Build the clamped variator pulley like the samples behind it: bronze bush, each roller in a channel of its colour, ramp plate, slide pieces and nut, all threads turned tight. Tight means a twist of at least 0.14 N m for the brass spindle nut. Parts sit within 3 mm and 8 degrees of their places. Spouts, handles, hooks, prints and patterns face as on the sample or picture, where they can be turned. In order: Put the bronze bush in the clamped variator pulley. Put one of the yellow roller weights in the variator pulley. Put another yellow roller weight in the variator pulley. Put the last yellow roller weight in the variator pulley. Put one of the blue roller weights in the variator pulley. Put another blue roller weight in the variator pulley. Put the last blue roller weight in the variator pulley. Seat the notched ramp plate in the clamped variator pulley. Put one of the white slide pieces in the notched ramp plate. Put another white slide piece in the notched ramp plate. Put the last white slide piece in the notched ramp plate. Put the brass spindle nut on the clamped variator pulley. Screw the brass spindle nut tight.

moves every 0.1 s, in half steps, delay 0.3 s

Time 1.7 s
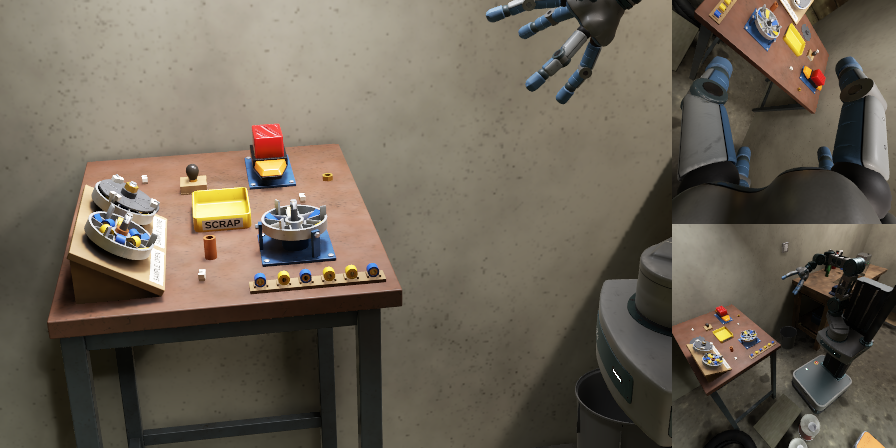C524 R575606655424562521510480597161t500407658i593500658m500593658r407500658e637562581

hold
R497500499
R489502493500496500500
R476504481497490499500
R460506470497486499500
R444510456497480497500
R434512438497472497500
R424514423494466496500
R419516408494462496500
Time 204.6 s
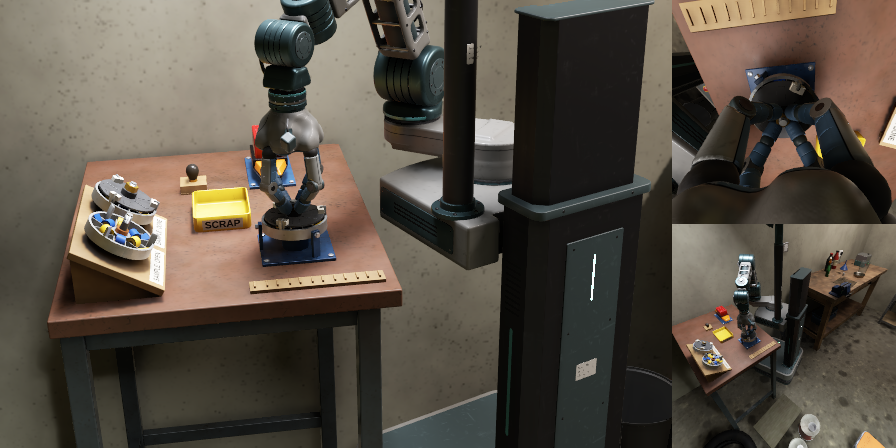C524 R477659636500600500429500570014t500484656i515500657m500516657r483500657e515569693

Rm498471482
Rm498471482
Rm498471482
R500500500500504500500m498471481
R500500500500510500500m498471481
R500500500500514500500m498471481
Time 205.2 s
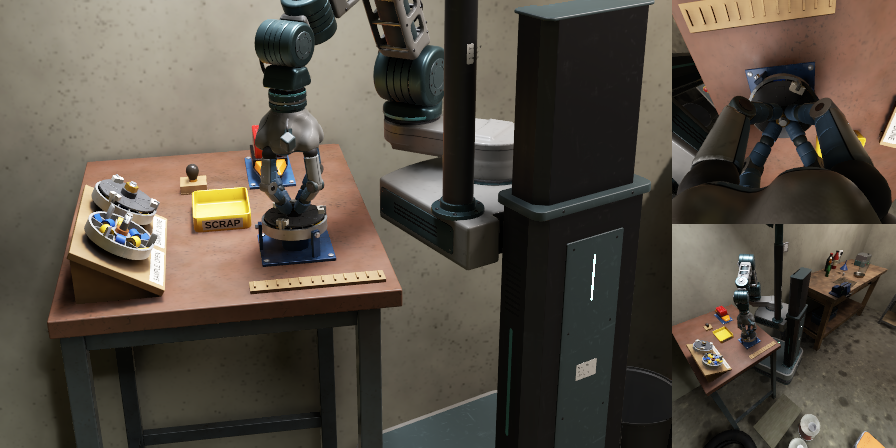C524 R477659636500600500428500569014t500484656i515500657m500516657r483500657e515569693

R500500500500516500500m498471481
R500500500500516500500m498471481
R500500500500496500500m498471481
Rm498471481
R500500500500496500500m498471481
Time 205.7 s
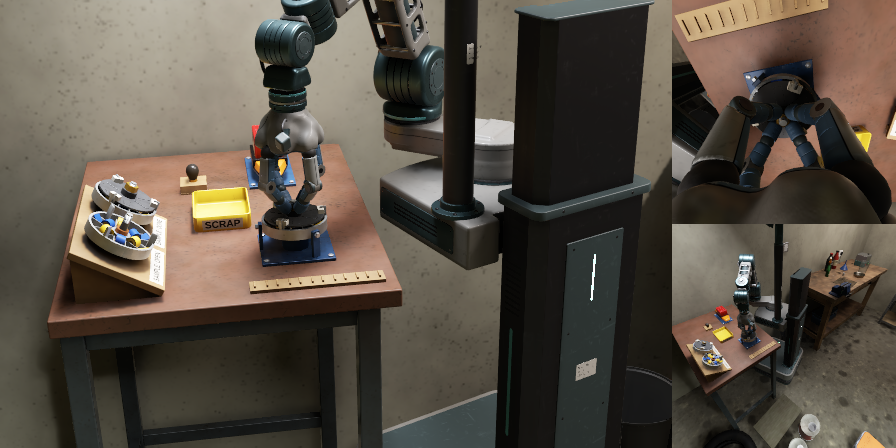C524 R477659636500600500435500576014t500484656i515500657m500516657r482500657e515569693

Rm498471481
Rt499518490i470499479m498471481r532499477
R500500500500504500500i470499479m498471481
R500500500500510500500i470499479m498471481r532499477
R500500500500516500500i470499479m497471481r532499477
R500500500500518500500i469499479m497471481r532499477
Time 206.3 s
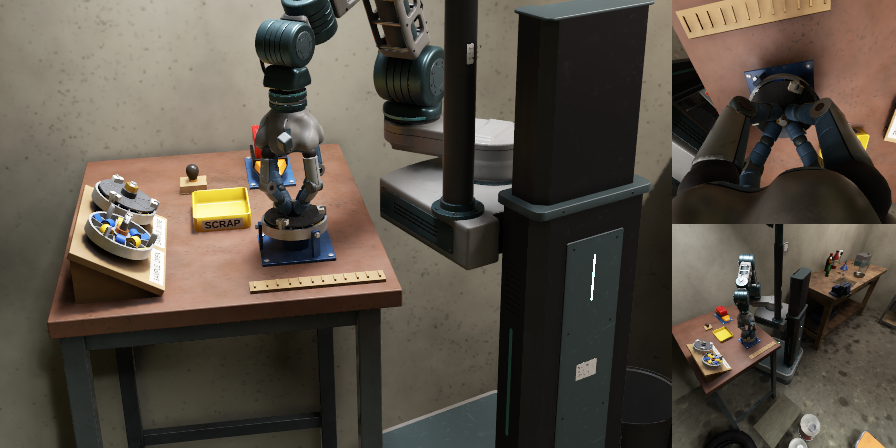C524 R477659636500600500431500573014t500484656i515500657m500516657r483500657e515569693

R500500500500500500500i469499479m497472482r532499477
Rt499517491i469499479m497472482r533499477
Rt499517491i469499479m497471482r532499477
Rt499517491i469499479m497471482r532499477
Ri469499479m497471482r532499477
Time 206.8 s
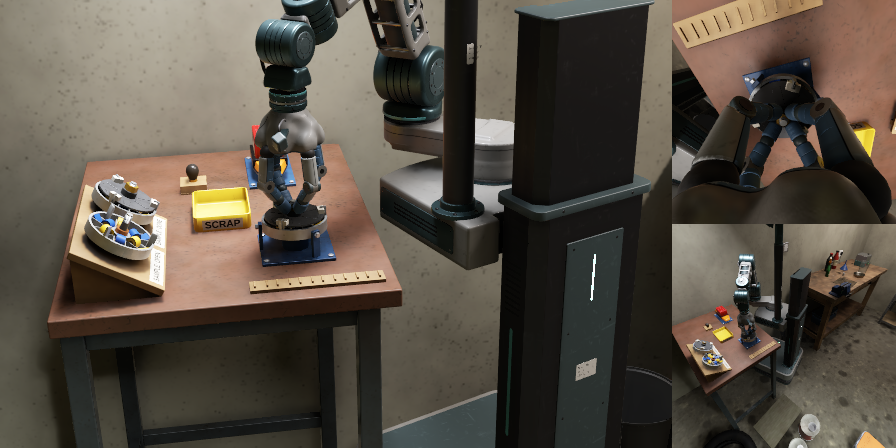C524 R477659636499600500435500576014t500484656i515500657m500516657r483500656e515569693

Rt499516492i472499482m498474484r530499480
Rt500507497i487500493m499488494r514500493
Rt500499500i501500500m500501500r499500500
Rt500497500i503500500m500503500r497500500
Rt500496500i504500500m500504500r496500500
Rt500487500i515500500m500514500r487500500
Rt500479501i523500500m500521500r478500500
Rt500483501i518500500m500517500r484500500
hold
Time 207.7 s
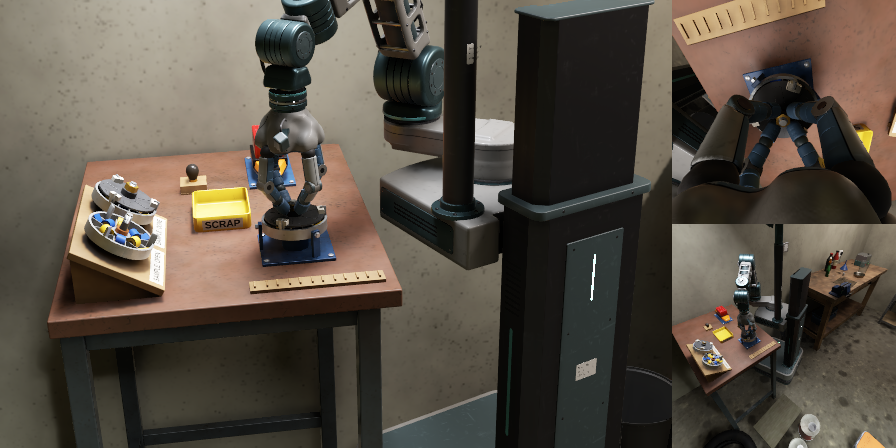C524 R477658636500600500435500576020t500481657i518500658m500520657r479500657e515569693

Rt500498500r498500500
Rm500505501
Rm500505501
Rm500506501
hold
Rm500507501
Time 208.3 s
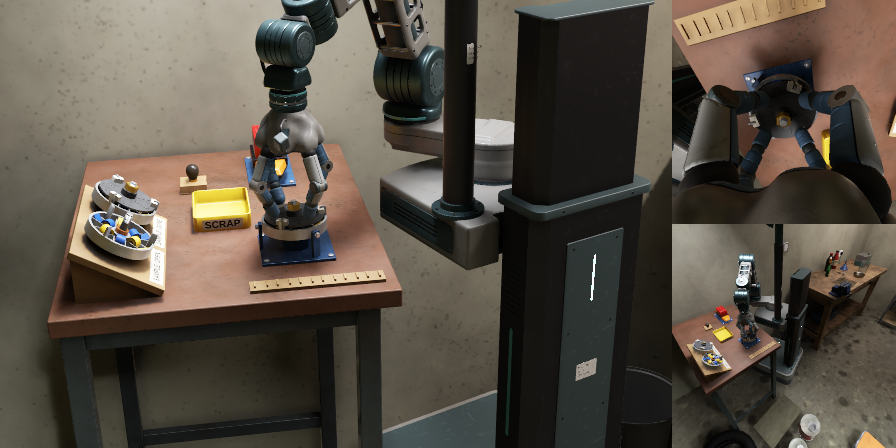C524 R477658636500600500435500576057t500461658i539500658m500537657r461500657e515569693

R501494502
R501484502m500507502
R501470502498496501500
R504456505497492503500m500500501
R514448514492484507500m500497499
R523446524483472512500
R528446530480462516500
